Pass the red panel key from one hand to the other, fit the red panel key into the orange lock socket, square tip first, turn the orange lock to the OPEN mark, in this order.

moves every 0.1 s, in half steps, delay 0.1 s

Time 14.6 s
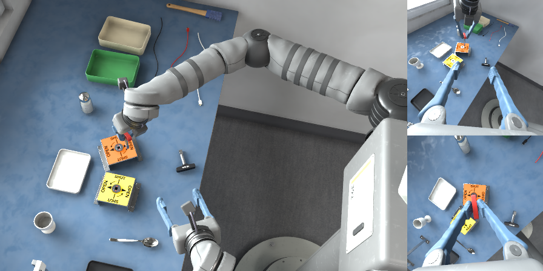C563 R463808412475595520583510555010e551747445 L503780354471557577595506530075e534743222

R469524510534534501500e449462400
R473528509531528501500e457476403
R480532508524522502500e470490419
R487530504514512503500e482500446
hold
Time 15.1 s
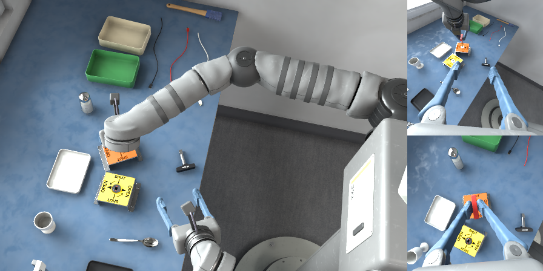C563 R457815414482588545593500537010e541740425 L503780354471557577595506531075e534743222

R497508500
R500502500500500500500
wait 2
R500502500
R501506499501500501500
R501508499
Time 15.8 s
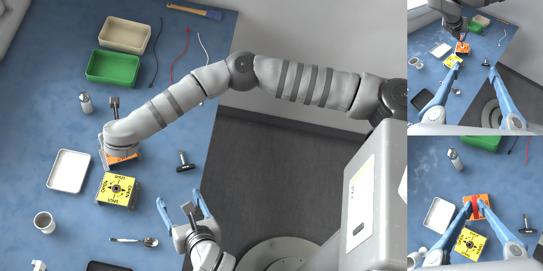C563 R456816414482587547593500536010e540740422 L503780354471557577595506530075e534743222

R501512499501502501500
R500512500
R500514500
R500512500
R500514500
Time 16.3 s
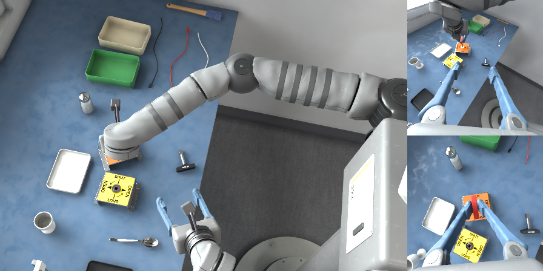C563 R456818414482586547594500535010e540741421 L503780354471557577595506530075e534743222

R500514500
R500514500
R500512500
R500508500
hold
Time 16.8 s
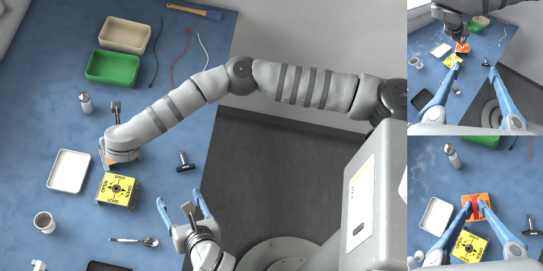C563 R456821414482586547594500535010e540743421 L503780354471557577595506530075e534743222

hold
R500506500500490500500
R500506500500478500500
R500506500500466500500
R500506500500456500500
R500506500500452500500
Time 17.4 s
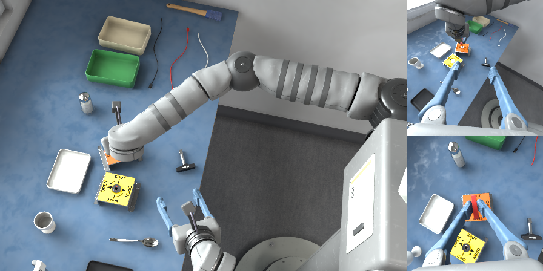C563 R456821414477586546590501544010e541743425 L503780354471557577595506530075e534743222

R500506500500448500500
R500506500500448497500
R500506500500448497500
R500506500501448499500
R500506500501448499500
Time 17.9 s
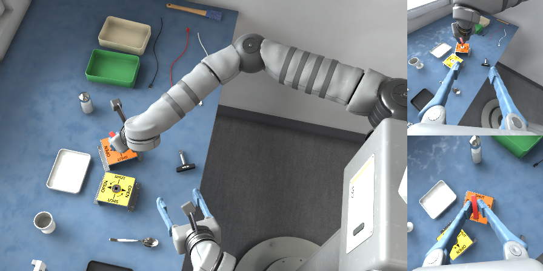C563 R456821414462586534568502573010e546742438 L503780354471557577595506530075e534743222

R500506500501448499500
R500506500501448499500
R501506501501448499500
R501506501501448499500
R501506501501450499500
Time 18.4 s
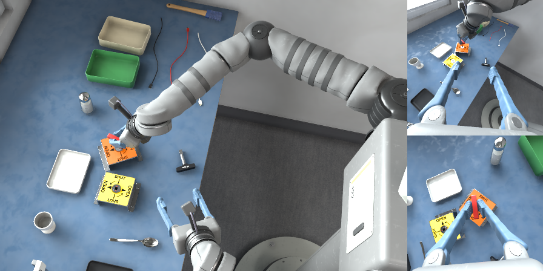C563 R456821414452586517537502593010e553742449 L503780354471557577595506530075e534743222

R501506501503450500500
R501506501504450499500
R501506501503448500500
R501506501503448500500
R501506501503448500500
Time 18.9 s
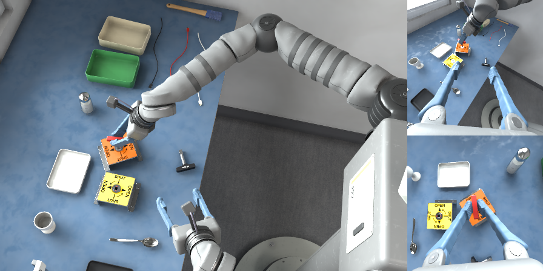C563 R456821413449586499501502600010e558743456 L503780354471557577595506530075e534743222

R501506501503448500500
R501506501503450500500
R503506503503458500500
R501506504503468500500
hold
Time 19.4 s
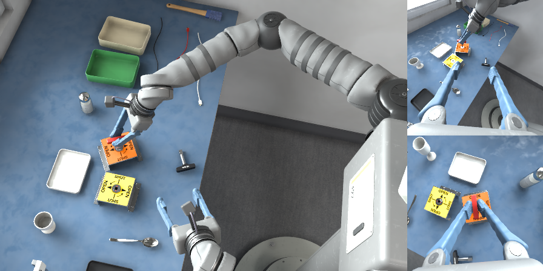C563 R456821413452586481466502594010e561745458 L503780354471557577595506530075e534743222

hold
hold
R501506504501498501500
hold
hold
hold
R500500500500500500500
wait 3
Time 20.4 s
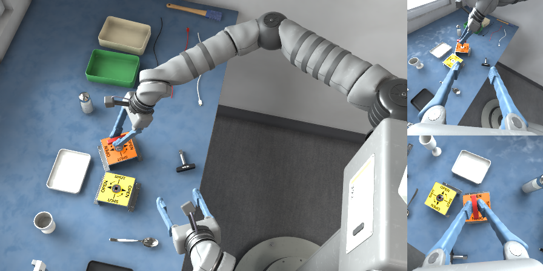C563 R456821413454586478459501591010e561745459 L503780354472557577595506530075e534743222

R500500500500500500531
hold
hold
hold
hold
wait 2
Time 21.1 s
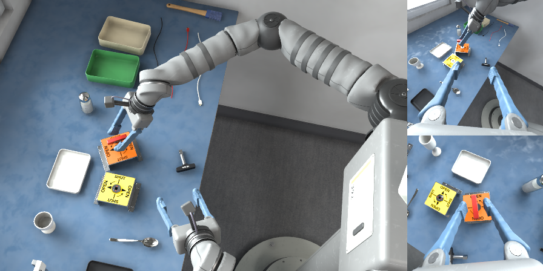C563 R456821413454586478459501591041e561745459 L503780354471557577595506530075e534743222

hold
R503494503500498500500
R514480509503498500500
R528462515
R542444515
R553432516
R563426512
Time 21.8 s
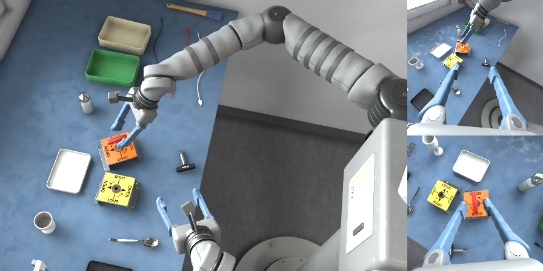C563 R460816415454586478458500591041e564742463 L503780354472557577595506530075e534743222

R568428510
R566434506
R556450504
R537470501
hold
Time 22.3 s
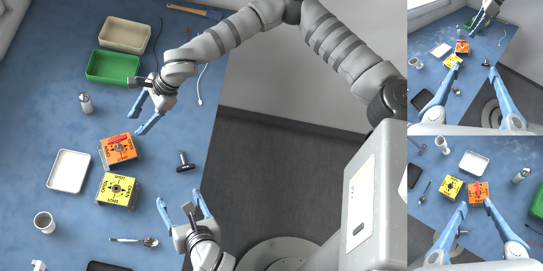C563 R473801417453586479458500591041e575734472 L503780354472557577595506530075e534743222

hold
hold
hold
hold
hold
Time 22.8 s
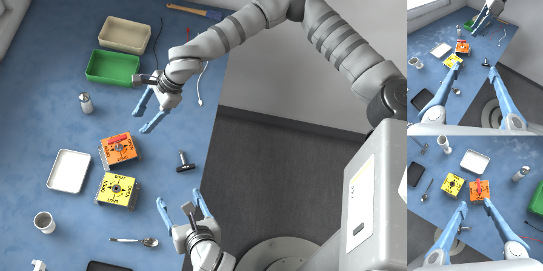C563 R475800417454586478458500591041e577733473 L503780354471557577595506530075e534743222

hold
hold
hold
hold
hold
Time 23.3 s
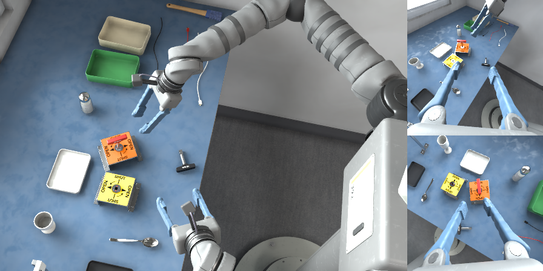C563 R475800417454586478458500591041e577733473 L503780354471557577595506530075e534743222

done
